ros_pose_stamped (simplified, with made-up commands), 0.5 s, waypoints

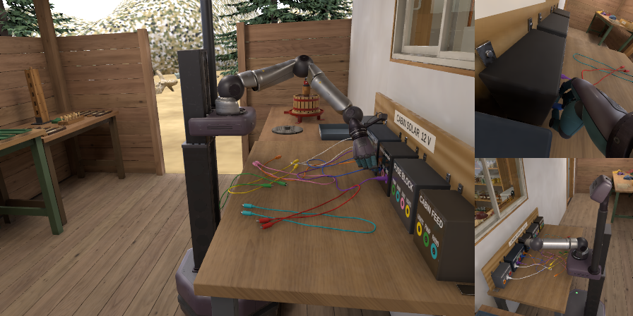R 631 -206 844, 38 -6 -92, -15 -99 0, 3, tips 12 35 105, 19 61 108, 7 45 63, -10 43 56, -22 42 51. Base. Camera 319 -1429 1309, -16 94 -32, 99 15 -5
pose: {position: {x: 0.6306, y: -0.2056, z: 0.8442}, orientation: {x: 0.978, y: -0.076, z: 0.193, w: 0.016}}
gripper: {position: 0.0031}
thumb: {thumb_x: 0.0124, thumb_y: 0.0346, thumb_z: 0.1047}
index: {index_x: 0.0187, index_y: 0.0605, index_z: 0.1080}
middle: {middle_x: 0.0066, middle_y: 0.0448, middle_z: 0.0630}
ring: {ring_x: -0.0102, ring_y: 0.0431, ring_z: 0.0558}
little: {little_x: -0.0219, little_y: 0.0416, little_z: 0.0508}
base: {forward: 0.0000, left: 0.0000, turn_left: 0.000}

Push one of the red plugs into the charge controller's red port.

pose: {position: {x: 0.5987, y: -0.2133, z: 0.8694}, orientation: {x: 0.974, y: -0.121, z: 0.190, w: 0.026}}
gripper: {position: 0.0066}
thumb: {thumb_x: 0.0128, thumb_y: 0.0327, thumb_z: 0.1046}
index: {index_x: 0.0179, index_y: 0.0626, index_z: 0.1078}
middle: {middle_x: 0.0066, middle_y: 0.0437, middle_z: 0.0660}
ring: {ring_x: -0.0102, ring_y: 0.0421, ring_z: 0.0578}
little: {little_x: -0.0219, little_y: 0.0406, little_z: 0.0518}
base: {forward: -0.0002, left: -0.0001, turn_left: 0.000}
